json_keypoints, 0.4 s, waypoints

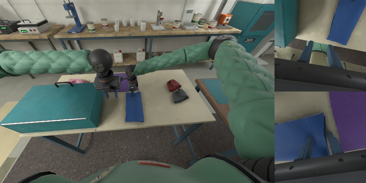R 658 -12 17, -14 0 -99, 99 -3 -14, 39. L 475 103 222, 1 0 -100, -2 -100 0, 36. Base. Head -5 48. Camera 136 -6 626, 66 -6 -75, -9 -100 0
{"right": {"points": [674.7, -12.6, 135.5, 628.8, -11.2, 20.7, 687.4, -12.8, 12.5]}, "left": {"points": [474.2, 102.7, 342.2, 474.3, 74.5, 222.2, 475.6, 130.8, 222.2]}, "base": [0.0, 0.0, 0.000], "head": [-0.086, 0.838]}

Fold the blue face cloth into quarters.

{"right": {"points": [672.1, -11.9, 132.2, 629.3, -10.7, 17.0, 681.9, -12.1, 9.7]}, "left": {"points": [474.3, 102.4, 342.2, 474.3, 74.4, 222.2, 475.5, 130.6, 222.2]}}
